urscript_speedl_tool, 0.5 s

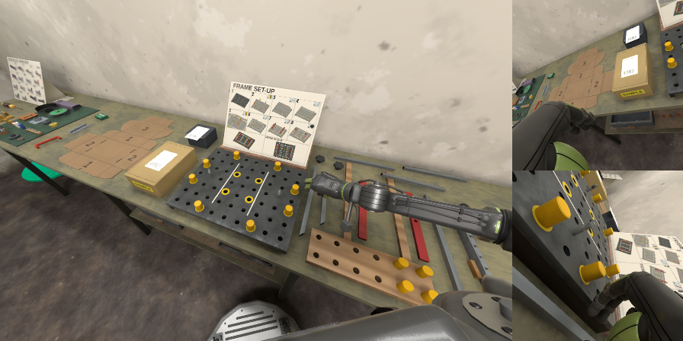R 226 522 412, 3 85 52, -84 -26 47, 28, tips 15 25 124, 23 68 126, 7 68 126, -10 40 66, -21 39 59. L -473 210 120, 0 100 0, 18 0 -98, 96, tips 15 12 123, 21 -106 124, 4 -106 125, -13 -107 122, -28 -104 102. Base. Head -10 45. Camera 1389, 0 71 71, 100 0 0

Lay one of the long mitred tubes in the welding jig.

speedl(in_tool([0.023, -0.012, 0.038, 0.00, 0.00, 0.00]), a=5) # right
rq_move(181) # right
set_thumb([0.000, 0.000, 0.000]) # right
set_index([0.000, 0.000, 0.000]) # right
set_middle([0.000, 0.000, 0.000]) # right
set_ring([0.000, 0.000, 0.000]) # right
set_little([0.000, 0.000, 0.000]) # right
speedl(in_tool([0.000, 0.000, 0.000, 0.00, 0.00, 0.00]), a=5) # left
rq_move(0) # left
set_thumb([0.000, 0.000, 0.000]) # left
set_index([0.000, 0.000, 0.000]) # left
set_middle([0.000, 0.000, 0.000]) # left
set_ring([0.000, 0.000, 0.000]) # left
set_little([0.000, 0.000, 0.000]) # left
set_base([0.000, 0.000, 0.000])
set_head([0.00, 0.00])
